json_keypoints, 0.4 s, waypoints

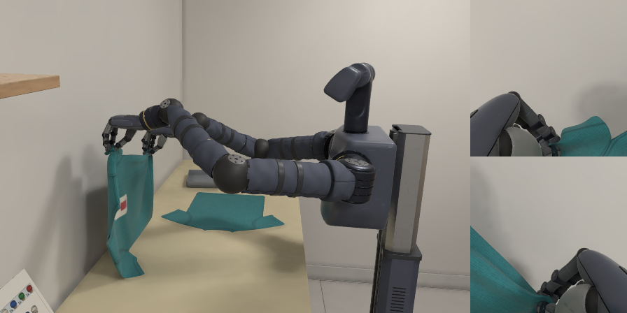R 764 -148 329, 50 -1 -86, 86 -1 50, 0, tips 15 38 124, 22 51 126, 4 50 126, -12 47 122, -27 49 109. L 764 150 416, 50 -1 -87, -87 1 -50, 0, tips 15 -37 125, 20 -51 126, 5 -49 126, -12 -47 122, -28 -49 109. Base. Camera 203 1395 726, 15 -96 -24, -99 -16 3
{"right": {"points": [703.7, -147.0, 432.7, 755.4, -147.7, 323.9, 772.7, -148.0, 334.0], "thumb": [14.9, 37.9, 124.2], "index": [22.0, 51.0, 125.9], "middle": [4.4, 50.4, 125.6], "ring": [-12.5, 47.2, 122.0], "little": [-27.3, 48.8, 109.3]}, "left": {"points": [703.7, 150.8, 520.1, 755.1, 150.0, 411.2, 772.4, 149.7, 421.2], "thumb": [14.6, -37.0, 125.0], "index": [20.2, -51.1, 125.8], "middle": [5.1, -48.8, 125.9], "ring": [-12.4, -46.8, 121.9], "little": [-28.0, -48.7, 109.3]}, "base": [0.0, 0.0, 0.000]}

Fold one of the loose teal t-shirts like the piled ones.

{"right": {"points": [703.4, -147.2, 474.4, 755.1, -147.9, 365.7, 772.4, -148.1, 375.7], "thumb": [19.0, 67.2, 109.8], "index": [18.9, 32.0, 116.9], "middle": [4.9, 41.1, 120.5], "ring": [-12.5, 48.0, 122.0], "little": [-28.0, 49.7, 109.2]}, "left": {"points": [703.9, 150.6, 562.5, 755.3, 149.9, 453.6, 772.6, 149.7, 463.6], "thumb": [19.0, -70.2, 109.5], "index": [19.3, -31.1, 116.8], "middle": [5.0, -40.0, 121.1], "ring": [-12.4, -47.5, 121.9], "little": [-27.5, -49.5, 109.2]}}
